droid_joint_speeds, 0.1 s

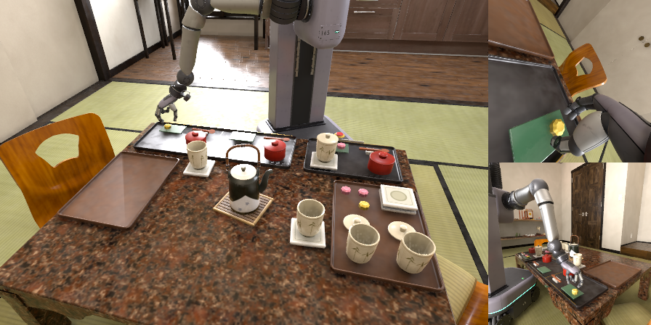R joints 67 114 22 84 -26 23 9, -70 -614 383, 0 0 -100, -8 -100 0, 40, tips 12 13 104, 20 65 105, 5 66 105, -8 34 55. Torso joints 447. Base. Camera 1159 -591 996, -79 20 -58, 26 97 -3

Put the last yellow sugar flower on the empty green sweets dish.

[-0.98, 0.01, 0.99, 0.96, 0.52, 0.54, -0.70, 0.51, 0.000, 0.000, 0.000, 0.000, 0.000, 0.000, 0.000, -0.014, 0.000, 0.000, 0.000, 0.000, 0.000, 0.000, 0.000, 0.00]
